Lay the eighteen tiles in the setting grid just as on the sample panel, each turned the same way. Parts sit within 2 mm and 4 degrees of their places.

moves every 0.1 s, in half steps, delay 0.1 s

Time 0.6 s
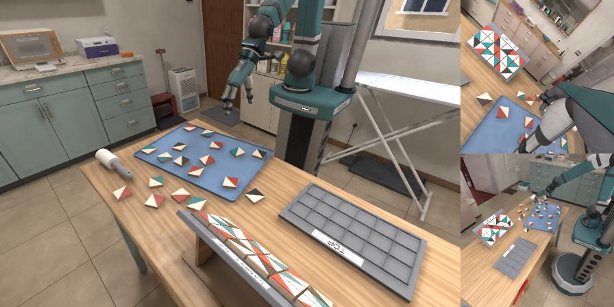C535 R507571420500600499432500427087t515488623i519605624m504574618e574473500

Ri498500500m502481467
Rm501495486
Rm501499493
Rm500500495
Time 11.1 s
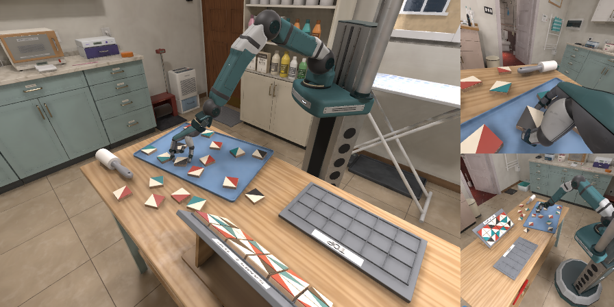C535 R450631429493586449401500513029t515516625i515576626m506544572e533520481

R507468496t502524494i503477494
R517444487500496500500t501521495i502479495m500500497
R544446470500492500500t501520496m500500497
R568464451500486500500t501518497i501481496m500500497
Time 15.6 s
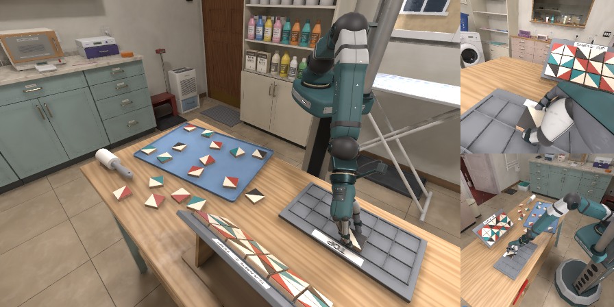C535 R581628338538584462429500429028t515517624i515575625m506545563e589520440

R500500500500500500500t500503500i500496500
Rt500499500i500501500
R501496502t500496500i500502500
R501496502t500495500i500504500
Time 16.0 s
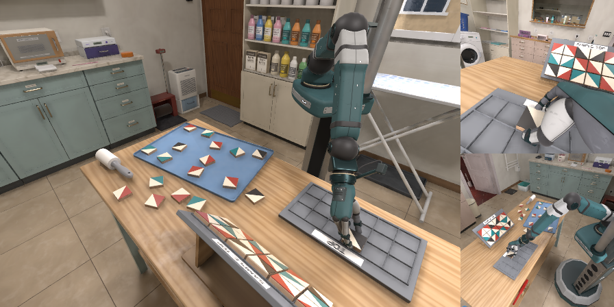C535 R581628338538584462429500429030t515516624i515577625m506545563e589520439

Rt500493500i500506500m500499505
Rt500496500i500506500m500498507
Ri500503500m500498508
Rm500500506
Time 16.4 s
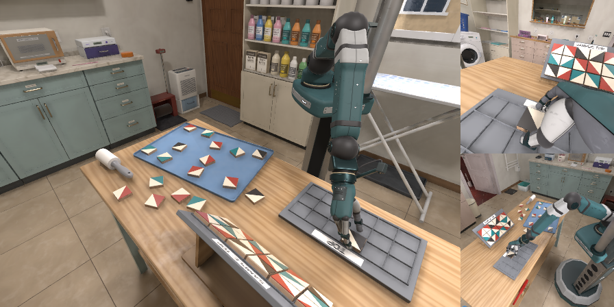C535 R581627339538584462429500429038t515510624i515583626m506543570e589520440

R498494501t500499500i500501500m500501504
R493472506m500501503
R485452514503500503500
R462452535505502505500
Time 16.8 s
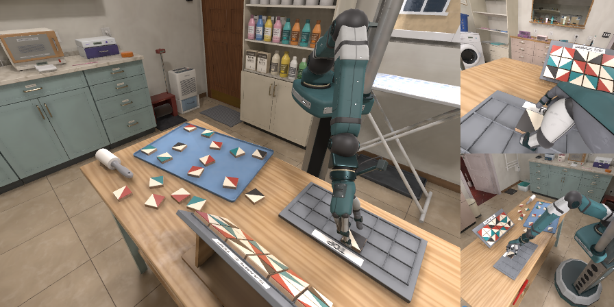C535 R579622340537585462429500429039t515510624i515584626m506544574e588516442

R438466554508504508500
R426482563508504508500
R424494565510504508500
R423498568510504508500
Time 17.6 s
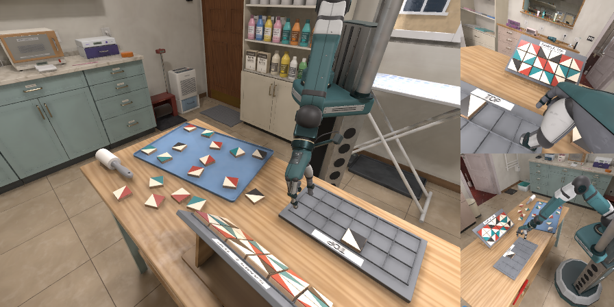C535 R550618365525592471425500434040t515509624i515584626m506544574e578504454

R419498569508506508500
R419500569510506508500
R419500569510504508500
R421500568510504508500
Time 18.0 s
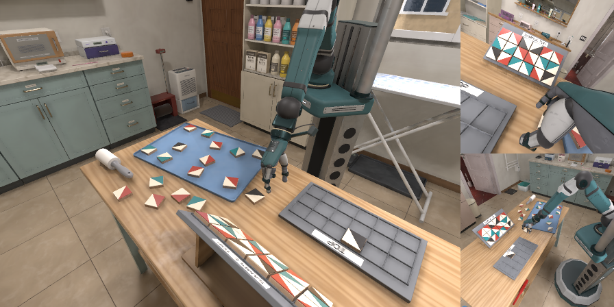C535 R533618380519595476422500437040t515509624i515584626m506544574e572500460

R419498569510506508500
R419498569510506508500
R419500569510504508500
R419500569510504508500
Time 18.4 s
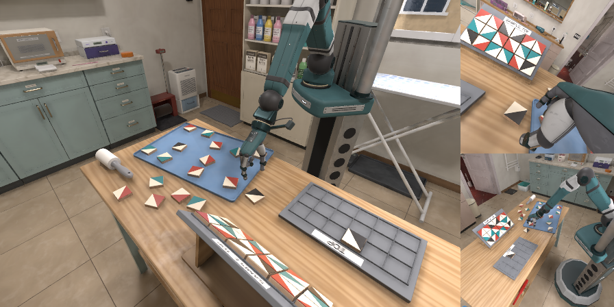C535 R515618396512598484420500440040t515509624i515584626m506544574e564498468

R417500569510504508500
R417500569510504508500
R419500571510504508500
R419500571510504508500
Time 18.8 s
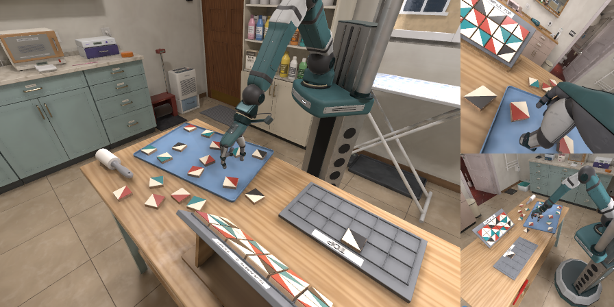C535 R500618409507599490418500443040t515509624i515584626m506544574e559498472

R419500571512502507500
R419500571512502507500
R423500568510502508500
R433506559508502506500
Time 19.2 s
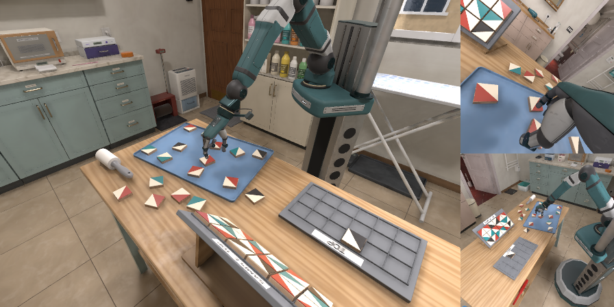C535 R483618424502600498417500444040t515509624i515584626m506544574e552499478

R448512547507500504500
R470510527505500503500
R488504511
hold
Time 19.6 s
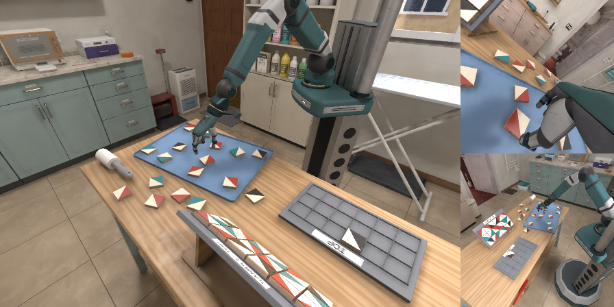C535 R474620431499600502417500445040t515509624i515584626m506544574e547502481

hold
hold
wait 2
R504518493
R509538487498498501500
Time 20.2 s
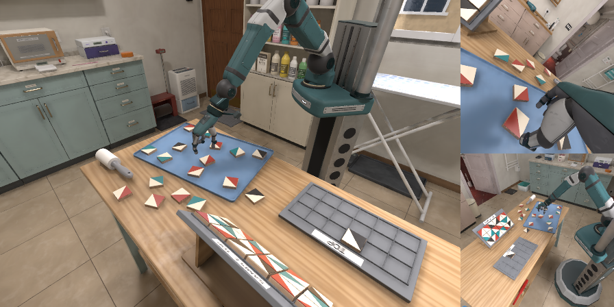C535 R474620432499600502417500445040t515509624i515584626m506544574e547502481

R508550490
R505550495
R501532498t501507500i501493500m500500499
R500514500t500504500i500496500m500499500
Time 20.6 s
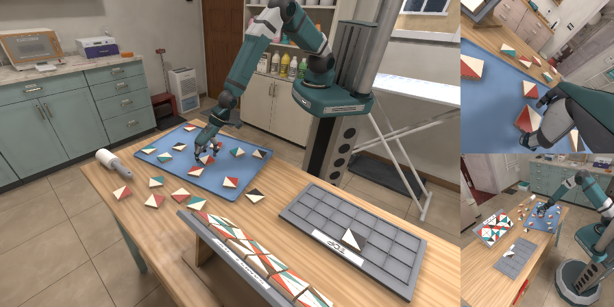C535 R475630430499600501417500444039t515510624i515584626m506544574e544507478

R501502502500498500500t500504500i500495500m500500501
R501500502502496501500t500503500i500496500m500500501
R500500500t500503500i500497500
Rt501504499i501494499m500500499
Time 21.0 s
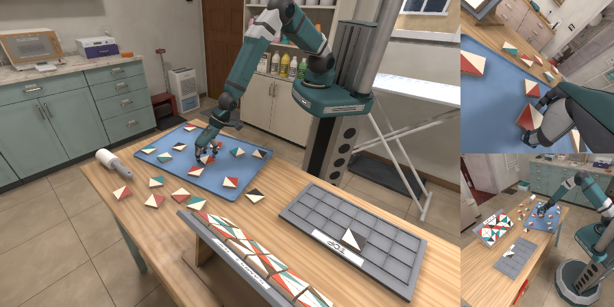C535 R475631430498600502418500442030t515515625i515577626m506543575e543509477

Rt501514498i501485498m500500497
Rt501517497i502482496
R500498500498502499500t500514498i501487498m500500497
R501498502493512496500t500511499i501490499m500500497
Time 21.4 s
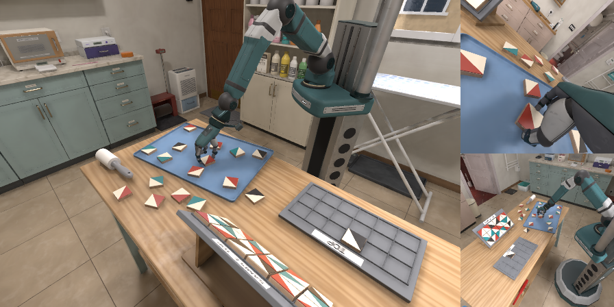C535 R475631430498600502418500443027t515517624i515574625m506544572e543509477

R499500502488520493500t501508499i501493499m500500497
R499500504485526491500t501506499i501494499m500500497
R499500504483528490500t500504500i500495500m500500497
R499500504481528492500t500503500i500497500
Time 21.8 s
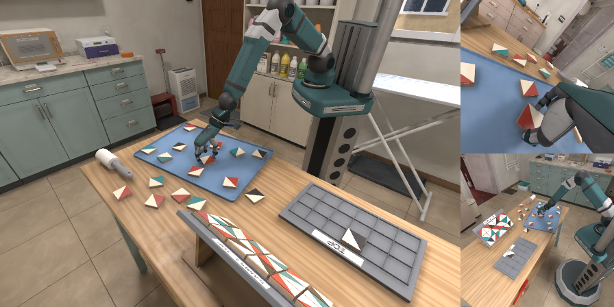C535 R475631430503600493410500456028t515516624i515575625m506544568e543508478

R499500504481528492500t500503500
R499500504481526492500t500502500i500498500m500500502
R499502504480526495500m500500503
R500502506478526495500t501502500m500500503
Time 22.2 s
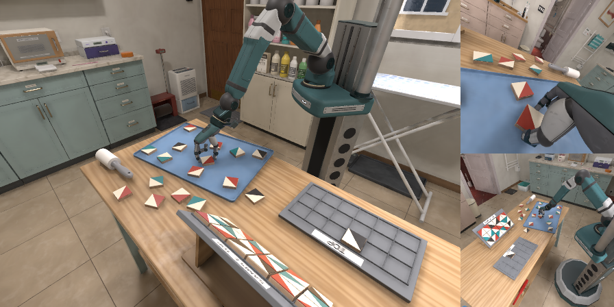C535 R475631430506597478403500475029t515515624i515576626m506544568e542508479

R502502506478526495500m500500503
R502502506479524497500t501502500i500498500
R501502504477524498500m500500502
R501502504477524500500
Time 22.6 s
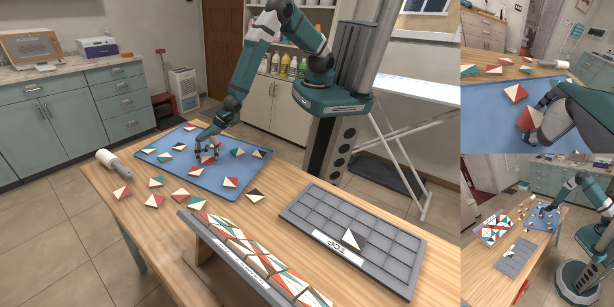C535 R475631430502592462400500493029t515515625i515576626m506543571e542508479

R502502506477520500500t500504499i500497499
R501500504485512500500t500508499i501493498
R500494500t500512499i501489498m500500497
R503470497t501517498i502484497
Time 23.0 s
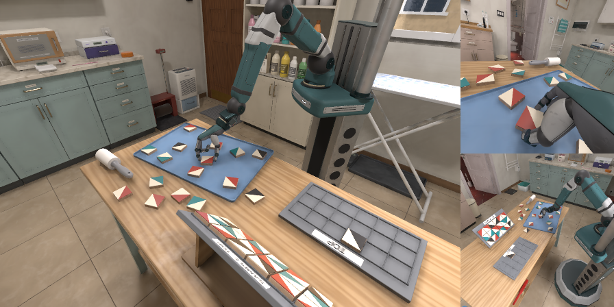C535 R475631431497587450400500505028t515516624i515575625m506543572e541509479

R513448493500496500500t502522495i503479495m500500497
R539448475500492500500t502521496m500500497
R564460454500486500500t502519496i502481496m500500497
R580480442500482500500t501517497i501482496m500500497
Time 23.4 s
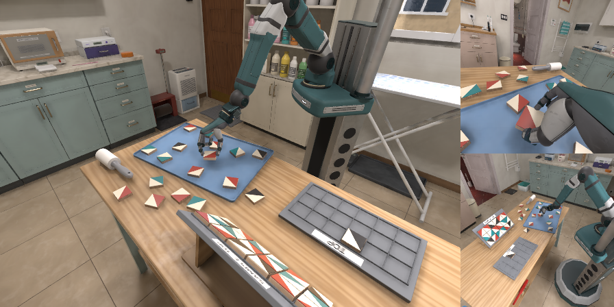C535 R481622427499586450400500501026t515518624i516575625m506544568e546503480

R583492439500480500500t501515497i501484497m500500497
R585498438500480500500t501514497i501485497m500500497
R587500436500480500500t501513498i501486498m500501498
R589500435500478500500t501513498i501487498m500501498
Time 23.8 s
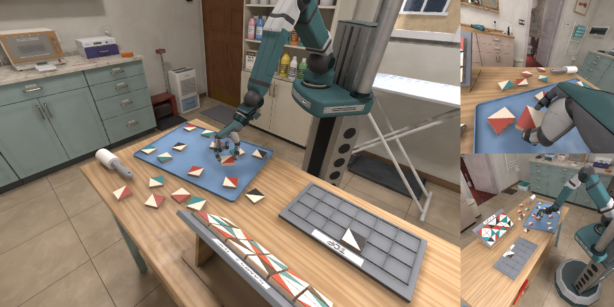C535 R498620415506587450401500487027t515517624i515575625m506544564e554499476

R587500436500478500500i501486498
R587500438499480498500m500501499
R589500437499480498500t501512498i502487498
R589498437500478500500t501511499i502488498
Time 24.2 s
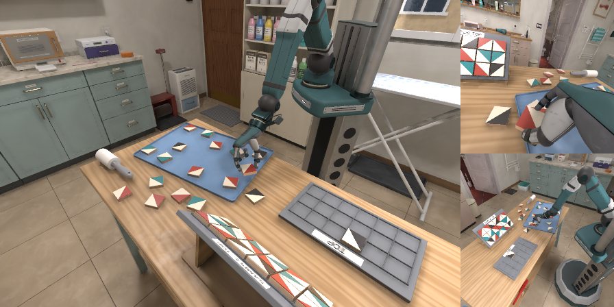C535 R519620400515587452405500470028t515517624i515575626m506545562e563498468

R587498436500478500500t501510499i502490498
R587500436500478500500t501509499i501490498
R589500437499478498500
R589500437499480498500t501513498i501488498
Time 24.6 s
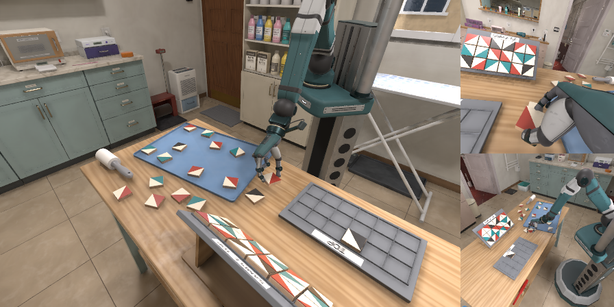C535 R535620389521587455410500457029t515516624i515574625m506545562e569498464

R587498438500480500500t501515498i501487498
R587498438500480500500
R590498439498480501500
R590500439498480501500t501513498
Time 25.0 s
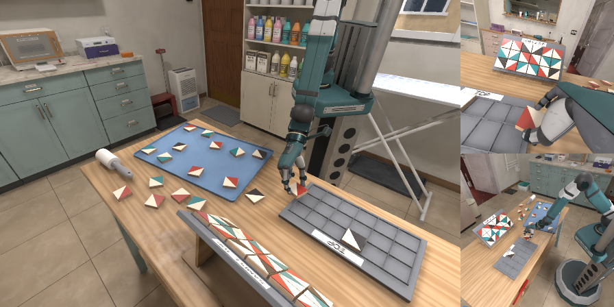C535 R555620374528587459418500442028t515517625i515575625m506545562e578500457

R590500439500480500500
R587500438499482498500t501511498i501488498
R584504441499484498500i501489498
R570512453500486500500t500510498
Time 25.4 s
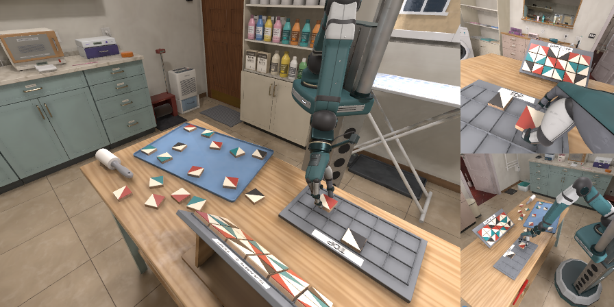C535 R573620361534587464427500432028t515517624i515575625m506545562e586504451

R553518465500490500500
R528512482498494501500t501512498i502488498
R511504495t501514498i501487498
Rt501515498i501486498
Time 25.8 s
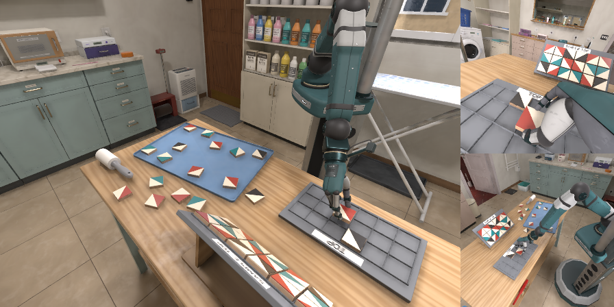C535 R580623357536587465431500428028t515517624i515575625m506545562e588507448

Rt501516498i501485497
Rt501515498i502486497
Rt501513498i502487497
Rt501511498i502489498
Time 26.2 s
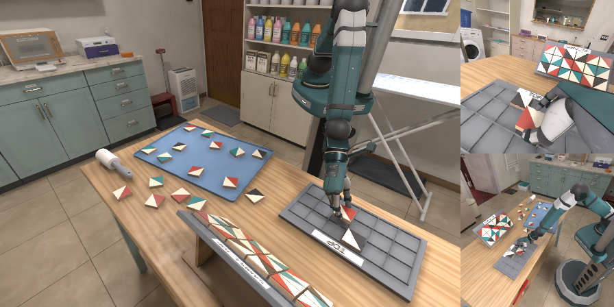C535 R580623357536587465431500428028t515517624i515574625m506545562e589507448

Rt501510499i501490499
Rt501512498i501489498
Rt501514498i501486498
Ri501487498
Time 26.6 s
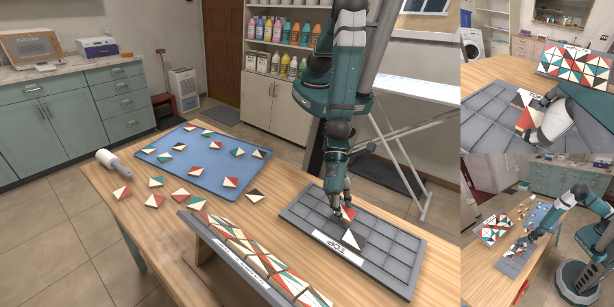C535 R580623357536587465431500428028t515517624i515575625m506545562e589507448

R499502502499502498500t501513498
R497508503t501512498i502489498
R497516503499502498500t501510499i502490499
R499520502
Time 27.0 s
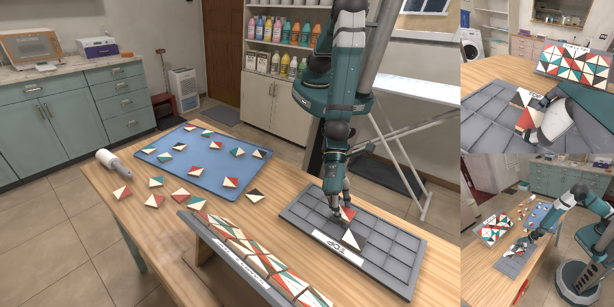C535 R580624357536586464430500429028t515517624i515575626m506545562e588508447

R500518500t501509499i501491498
R500512500
R500506500i500492498
Rt500506499i500494499
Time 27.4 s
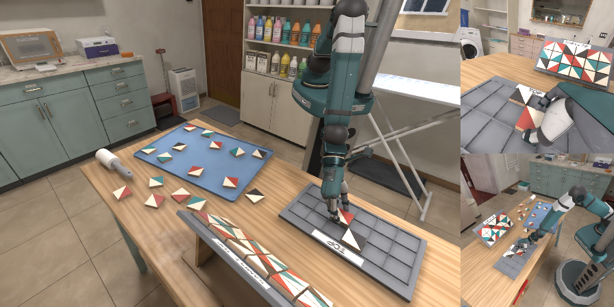C535 R580628357536586464429500429029t515517624i515575625m506545562e588510445

Rt500502500i500498500
R501498502t500499500i501501500
R501496502t500497500i501503500
R500494500t500495500i500505500
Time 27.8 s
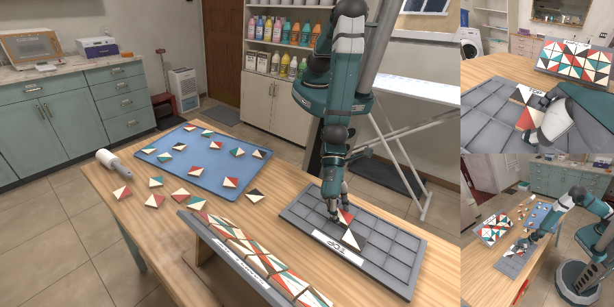C535 R580628357536586464429500429030t515515624i515576625m506545562e588510446

Rt500494500i500507500m500499505
Rt500496500m500498507
Ri500503500m500499508
Rt501500500m500500506
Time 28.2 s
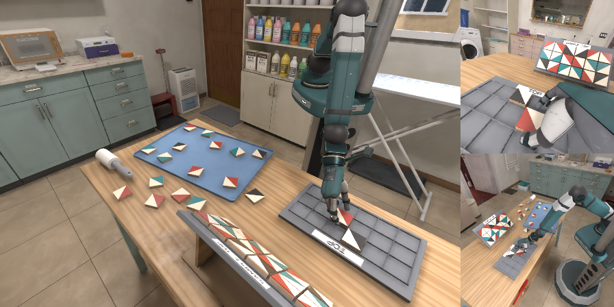C535 R580627357536586464429500429038t515510624i516583625m506544568e588510446

R498496501t501499500i500501500m500500505
R495478503
R486460508501500502500t500499500
R458458521503504505500m500500501
